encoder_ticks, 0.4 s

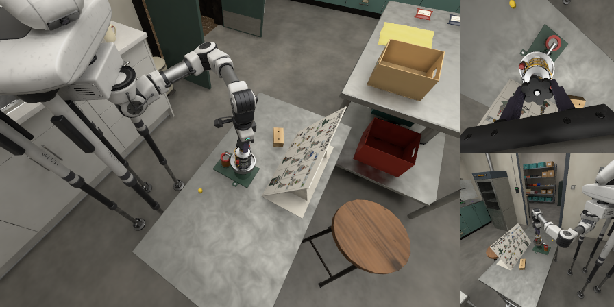R joints -37 96 79 111 80 99 90, 671 -145 238, 0 0 -100, -25 97 0, 49. Torso joints 678. Base. Camera 646 -635 928, -3 54 -84, 100 -2 -5
1625,3140,2941,3310,2962,3170,3075,49,678,0,0,2048

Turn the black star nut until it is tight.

1625,3141,2940,3310,2960,3170,3656,40,678,0,0,2048
